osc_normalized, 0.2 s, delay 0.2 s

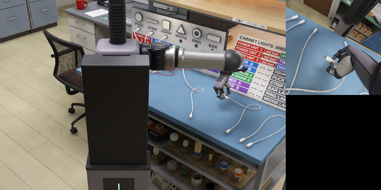R 219 -501 917, -14 -32 -94, -50 84 -21, 1, tips 15 29 89, 16 47 91, 6 38 53, -9 36 48. Base. Camera -1185 -74 1796, 85 -2 -52, -2 -100 1

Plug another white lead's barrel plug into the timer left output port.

[0.241, 0.045, 0.003, 0.007, 0.022, 0.355, 1.00, 0.000, 0.000, 0.000, 0.000, 0.000, 0.000, 0.000, 0.000, 0.000, 0.000, 0.000, 0.000, 0.000, 0.000, 0.000]
